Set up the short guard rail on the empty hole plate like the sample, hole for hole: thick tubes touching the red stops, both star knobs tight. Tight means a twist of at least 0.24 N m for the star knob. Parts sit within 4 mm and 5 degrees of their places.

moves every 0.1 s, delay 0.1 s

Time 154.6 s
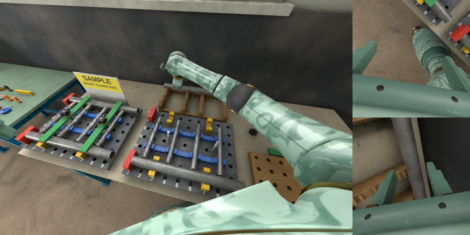C551 R512602398513582556518442580051e558561317 L404550275500600499596500526110e373503210 E485551

R540507497
R533508498
R524511502
R516513506
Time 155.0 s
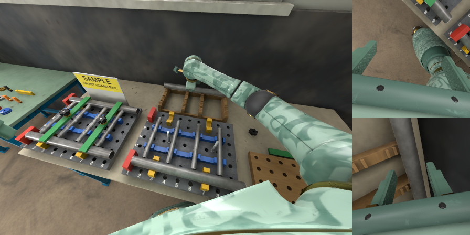C551 R529606396513582556518442580051e573565315 L404550275500600499596500526110e373503210 E485551

R510515509
R506515510
R503516510
R502516510
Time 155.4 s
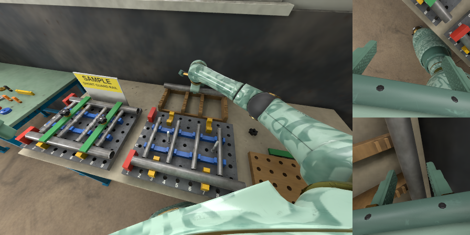C551 R534613400513582556519443580051e574566314 L404550275500600499596501526110e373503210 E485551

R502514510
R501511508
R500505504
hold
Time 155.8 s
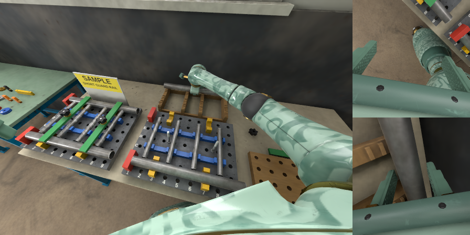C551 R535619404513582556518443580051e569567314 L404550275500600499596501526110e373503210 E485551

hold
R501500499500500501460
R501500500500500501460
R500499500500500500460
